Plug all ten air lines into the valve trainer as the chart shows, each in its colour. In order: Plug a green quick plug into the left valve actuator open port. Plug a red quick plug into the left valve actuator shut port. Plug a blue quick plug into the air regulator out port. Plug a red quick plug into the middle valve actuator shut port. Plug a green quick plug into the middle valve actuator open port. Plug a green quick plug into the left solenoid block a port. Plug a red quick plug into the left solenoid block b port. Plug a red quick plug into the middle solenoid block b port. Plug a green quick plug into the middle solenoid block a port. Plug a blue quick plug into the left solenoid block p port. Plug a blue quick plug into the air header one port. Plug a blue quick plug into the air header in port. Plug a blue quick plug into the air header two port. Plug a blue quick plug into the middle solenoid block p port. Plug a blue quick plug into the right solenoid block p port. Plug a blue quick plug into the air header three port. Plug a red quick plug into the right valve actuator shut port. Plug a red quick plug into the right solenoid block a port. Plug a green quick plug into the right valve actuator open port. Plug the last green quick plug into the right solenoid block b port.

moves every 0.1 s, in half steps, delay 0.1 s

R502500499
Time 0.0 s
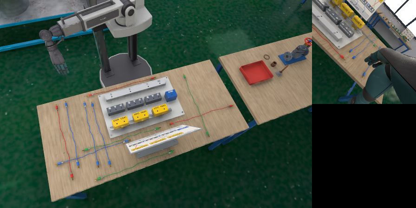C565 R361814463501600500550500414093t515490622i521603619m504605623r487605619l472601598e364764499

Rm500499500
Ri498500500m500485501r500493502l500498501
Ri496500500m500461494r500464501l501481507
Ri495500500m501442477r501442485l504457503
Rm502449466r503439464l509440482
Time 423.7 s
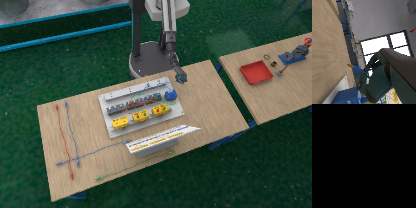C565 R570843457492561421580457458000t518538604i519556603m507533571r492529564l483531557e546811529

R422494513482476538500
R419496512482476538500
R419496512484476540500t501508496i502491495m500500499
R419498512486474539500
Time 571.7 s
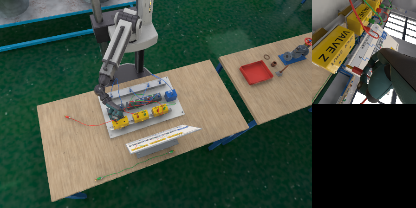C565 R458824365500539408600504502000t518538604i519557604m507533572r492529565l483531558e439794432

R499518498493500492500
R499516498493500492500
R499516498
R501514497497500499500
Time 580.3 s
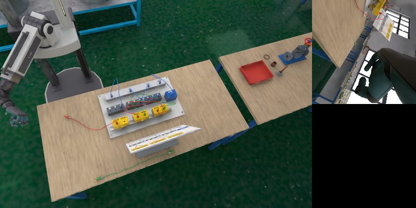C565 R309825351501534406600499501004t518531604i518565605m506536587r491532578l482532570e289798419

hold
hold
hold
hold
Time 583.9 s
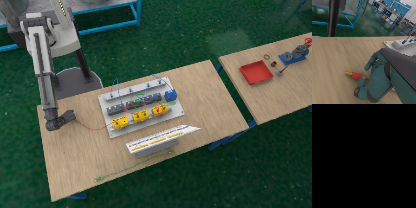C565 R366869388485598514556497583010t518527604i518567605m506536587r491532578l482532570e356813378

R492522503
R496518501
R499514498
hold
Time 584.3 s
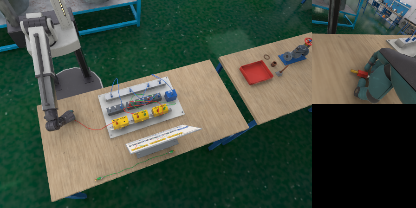C565 R365873388484598514556497583010t518528603i518567605m506536587r491532578l482532570e355816379

hold
Rt499500501
Ri499501501
Rt499501501i499499500
Rt499504501i500496500
hold
Rt500504500i501495499
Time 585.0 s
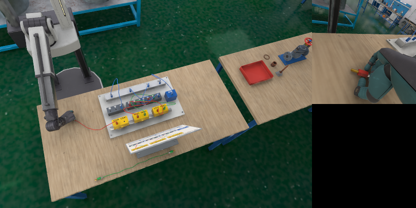C565 R365872388484598514556497583006t518530604i518565605m506536587r491532578l482532570e355816379

Ri501495499
Rt500502500i501495499
R500502500t500502500i501496499
Rt500501500i500498499m500500499l501500500
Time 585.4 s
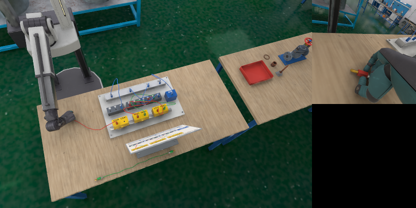C565 R365873388484598514556497583002t518532603i519560604m506536587r491532578l482532570e355816379

Rt500504498i500495497m500498496r500499496l501499497
Rt500507497i501493496m500498496l502499496
Rm500498496r500499496
R499494498t501508497i502491495m500498496r500499496l502500496
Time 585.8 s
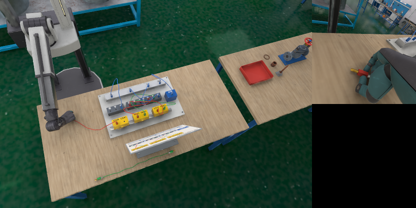C565 R365873388484598514556497583000t518534603i519560604m506535583r491531575l483531567e355816379

R499488498m500498496r500499496l501499496
R502480499t500506497i501493497m500499496r500499496l501499496
R502474499t500504498i500497500m500499496r500499496l501499496
R503468497t499503498i500498500m500499496r500499496
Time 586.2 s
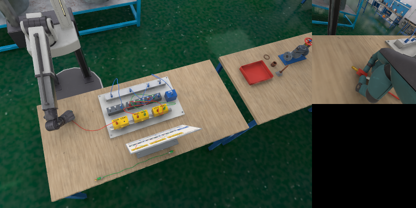C565 R365869388484598514556497583000t518535604i519558603m507533578r492530571l484530561e356813379

R505466496m500499496r500499496
R503476497m500500497r500499496l500501499
R499490498m500500497
hold
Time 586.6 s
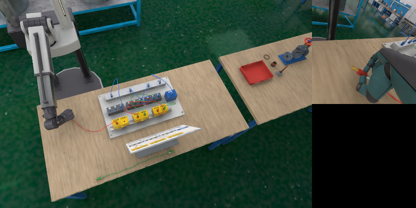C565 R366864388484598514556497583000t518536604i519559604m507532574r492528568l483531559e356809379

hold
hold
hold
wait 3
R497512499
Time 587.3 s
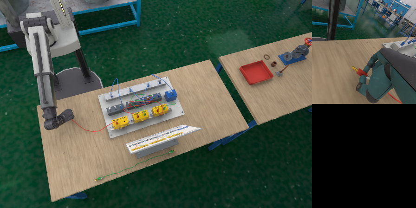C565 R366864388484598514556497583000t518536604i519559604m507532573r492528567l483531558e356809379

R497524499
R499530498
R501528497
R500524500
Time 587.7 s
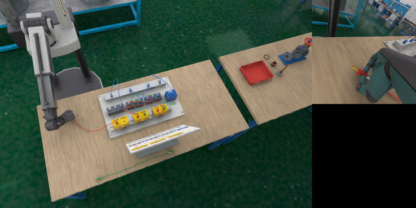C565 R365869388484598514556497583000t518536604i519559604m507532573r492528567l483531558e356814378

R500518500
R499510498
R499504498
Rt500503496r500501498
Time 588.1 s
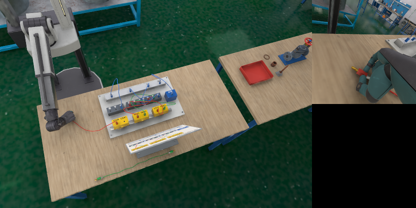C565 R365872388484598514556497583000t518536604i519559604m507532573r492528567l483531558e356816378

Rt500504496i501495498m500500498r500500497l500500499
Rt500503497i501496498m500500499r500500498
Rt500501499i500499499r500499500l501500500
Rt500499500i500501500m500500501r500500501l500500501
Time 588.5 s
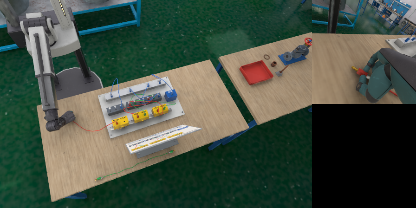C565 R365872388484598514556497583000t519536604i519559604m507532572r492528566l483531557e356816378

Rr500500501
Rt500498500
Ri500501501
Rt500496501i499503501
Rt499493502i498508502m500501505r500500503l500500504
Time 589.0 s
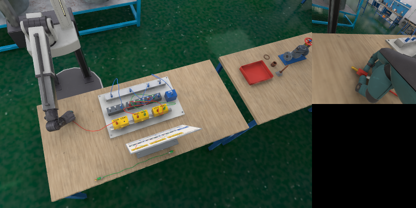C565 R365872388484598514556497583000t519534604i519560604m507532572r492528567l483531558e356816378

Rt499494500i498510501m500502509r499501506l500500505
Ri499505501m500502507l500501509
Ri500501500m500502506r500501503
Rm500502504r500501503
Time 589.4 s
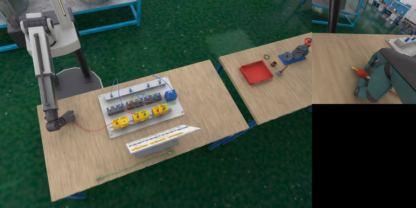C565 R365872388484598514556497583010t518527604i517569606m507534580r491529573l483531565e356816378

R501498497r500501503
R510486492m500501503l500501502
R520472484r500501502l500501502
R526464482m499501502l500501502
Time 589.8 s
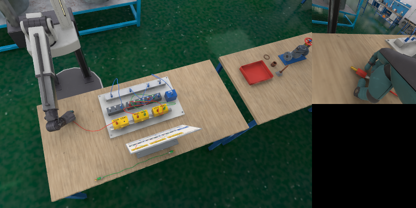C565 R367870387484598514556497583010t518527604i518569605m507536584r492530577l482532568e358813377

R524466483m499501502l500501502
R515478488l500500502
Rm500500501
hold
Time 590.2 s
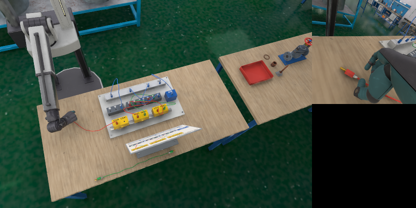C565 R371864384484598514556497583011t518527604i518569605m506536586r492531578l482532570e361809375

hold
R489504506502510499500
R479508512502522499500
R477510513500528500500
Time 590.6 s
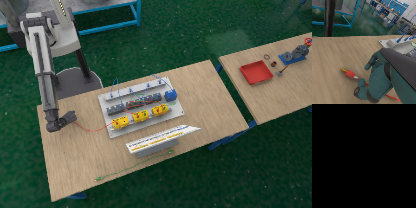C565 R369865385486598516562496578010t518527604i518568605m506536586r492531578l482532570e357810376

R482514509500526500500
R488518507500520500500
R487522505500514500500
R491522503
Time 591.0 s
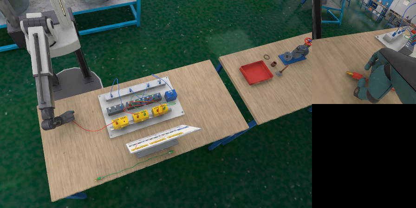C565 R366869387488598518573497568010t518527604i518568605m506536586r492531578l482532570e350813380

R494522502
R498520501
R497516499
hold
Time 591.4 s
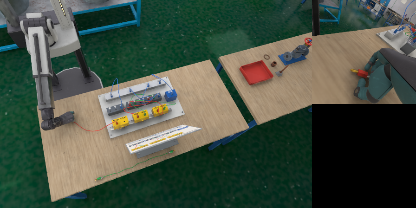C565 R365872388488598518574496567010t518527603i518569605m506536586r492531578l482532570e349816380

Ri500499500
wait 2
Rt499503501i500497500
Rt500504501i501495500
hold
Ri501495499
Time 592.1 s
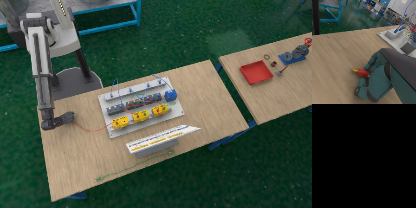C565 R365872388488598518574497567006t518530603i518565605m506536586r492531578l482532570e349816380

Rt500502501i500495499
Rt499502501i500495499
Rt499503501i500495499
Rt500501500i501498499
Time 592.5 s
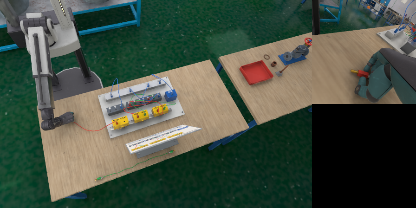C565 R365872388488598518574497567002t518532604i519560604m506536586r492531578l482532570e349816380

Rt500504498i501496497m500499497r500499497l501500498
Rt501507496i502493495m500498496r500499496l501499496
R502500499t500507497i501492495m500498496r500499496l502499496
R500494500t500507497i501490495m500498496r500499496l502499496
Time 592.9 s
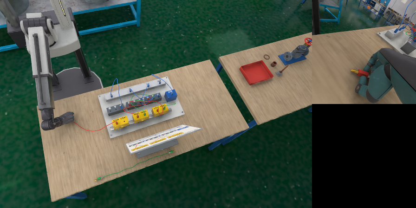C565 R365873388488598518574497567000t519534603i519560604m506535583r492530576l482531567e349816380

R500484500t500506498i501492497m501498496r500499496l502500496
R501478497t500505498i501494498m501499496r500499496l501499496
R503470497t499502498i500498500m500499496r500499496l501499496
R502464495m500499496r500499496l500500497
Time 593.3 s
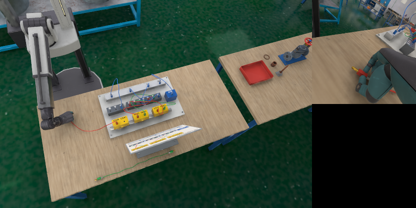C565 R365869388488598518574497567000t519535604i519557603m507533579r492529572l484530562e349813380

R503468497m500499496r500499496
Ri501497498m500500497r500500496l500501499
hold
Rm500501498
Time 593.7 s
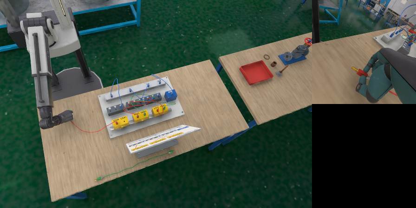C565 R366864387488598518574497568000t518535604i519558604m507532574r492528568l483531559e350809380

R499500498
hold
hold
R506490500497500497500
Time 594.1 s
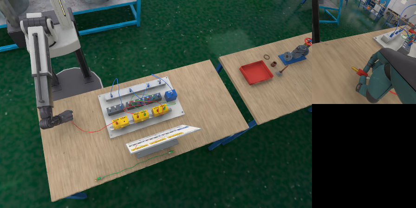C565 R366864387488598518574497568000t518535604i519558604m507533573r492529567l483531559e350809380

R516476503495500493500
R534464507489498487500
R555460512484496478500
R571458515478494474500i500497499r500501498
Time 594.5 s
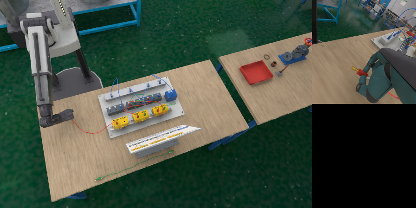C565 R371859388495599512573496569000t518535604i519558604m507533573r492529567l483531559e352803385

R580462516477492470500t500503497i500496498m500500499r500500497
R585466518475492466500t500504497l500500499
R587470518474494465500t500505496i501495497m500500498r500500497
R585472518473494465500t500506496i501494497
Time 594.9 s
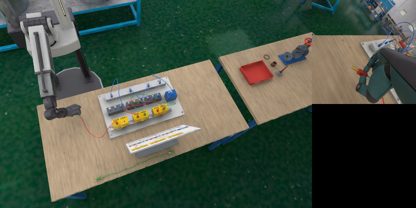C565 R389851391516599495568493573000t518535604i519558604m507533572r492529566l483531558e359796395

R587474518473492465500t500506495i501493496r499500497
R589476517472492463500l501500500
R589480517472494463500
R589482517472494463500
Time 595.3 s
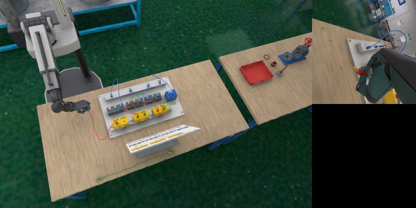C565 R409845394539589477562493578000t519536604i519558604m507533571r492529564l483531557e367795405

R589484517472492463500
R591486516472492463500
R591488516472492463500
R593492515472492463500
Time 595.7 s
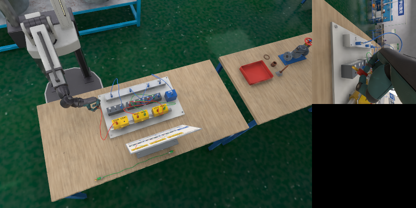C565 R428841397561571463556495583000t519536604i519558604m507533571r492529564l483531557e375798413

R591496516472492463500
R586502514474494465500
R579508512476494468500
R560516508481494477500t499507494i501493497
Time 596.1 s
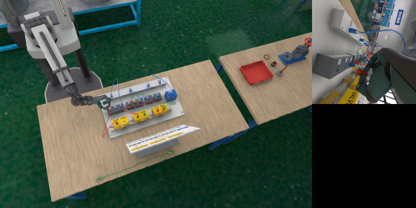C565 R448840400577546455551498586000t519536604i519558604m507533571r492529564l483531557e386807417

R540524505488496483500
R522520501t499506494i501494497m500499499
Rt499503496i500496499
R499502498499500498500t499501497i500498499
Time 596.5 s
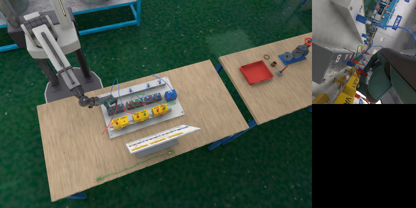C565 R456843401582535454549500587000t518536604i519558604m507533570r492529564l483531557e390813418

Rm500500501r500501499l501500502
Rm500500502
R499500496r500501500
hold
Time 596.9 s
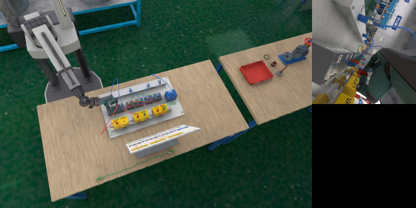C565 R456843401582534454549500587000t518535603i519559604m507532571r492529565l483531557e389813418

hold
R499498496
hold
hold
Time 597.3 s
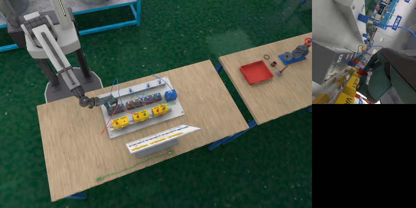C565 R456843400582534454549500587000t518535603i519559604m507532571r492529565l483531558e389813418

R498506494
R497514492
R497516491502500499500
R497516492
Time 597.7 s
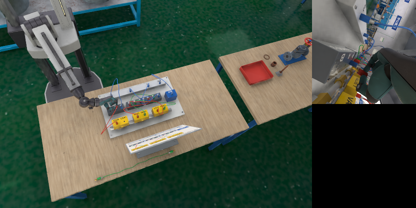C565 R456845400582534454549500587000t518535603i519559604m507532571r492529565l483531558e389815417

R498514494
R499512498
R499510498
R499508498
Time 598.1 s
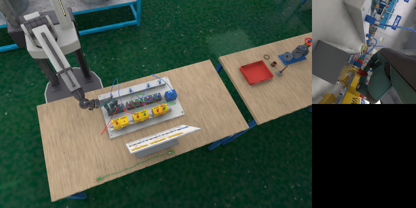C565 R456848399582534454549499587000t518535603i519559604m507532571r492529565l483531558e389817416

R496506499
R492504503
R491504503
R491504503
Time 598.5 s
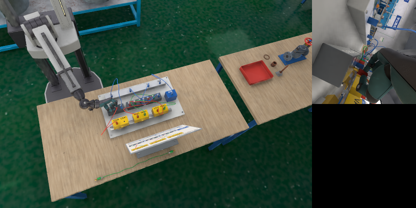C565 R455849399582534454549500587000t518535603i519560604m507532571r492529565l483531558e388818417

R494506500
R497506499i501495498
Rt501503498i501494497r500500498
Rt501504497i501493496m500500499
